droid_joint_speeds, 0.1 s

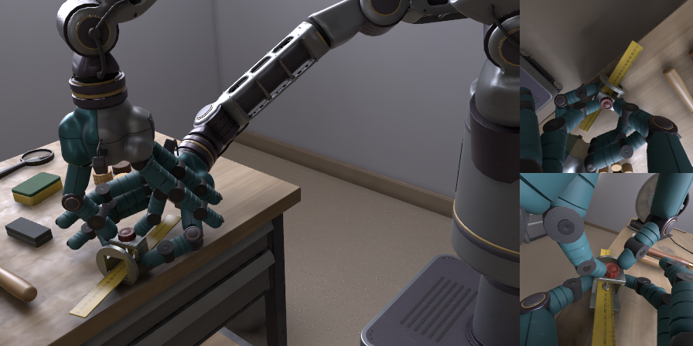R joints -45 100 13 42 68 37 -40, 445 828 838, -26 90 -34, 92 33 20, 56, tips 0 -42 221, 37 125 232, 0 42 226, -37 125 232. L joints 24 35 -47 82 19 55 161, 447 827 897, 0 0 -100, 64 77 0, 27, tips 0 29 231, 37 -158 212, 0 -26 234, -37 -161 209. Torso joints 29. Camera -296 1253 1423, 61 -64 -47, -74 -67 -5

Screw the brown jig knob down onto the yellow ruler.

[0.00, 0.00, 0.00, 0.00, 0.00, 0.00, 0.00, 0.80, 0.000, 0.000, 0.000, 0.000, 0.000, 0.000, 0.000, 0.000, 0.000, 0.000, 0.000, 0.000, 0.18, -0.10, 0.35, 0.00, -0.37, -0.05, -1.45, 0.95, 0.000, -0.033, -0.022, 0.000, 0.054, 0.045, 0.000, 0.047, -0.023, 0.000, 0.036, 0.026, 0.000]
